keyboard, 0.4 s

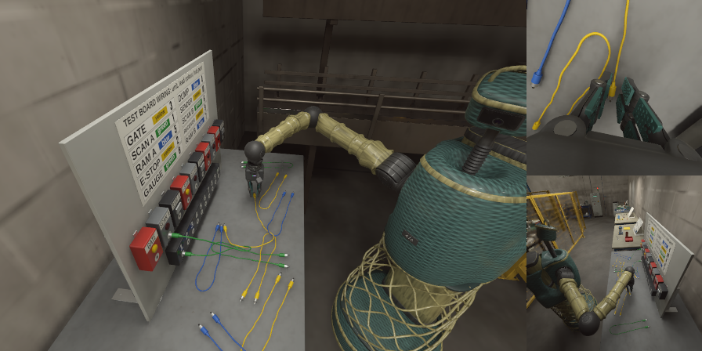R -22 775 954, 1 100 7, -100 1 0, 20. Base. Camera 831, 1 58 81, 100 -2 0

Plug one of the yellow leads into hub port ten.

> a1 f32 s2 e1
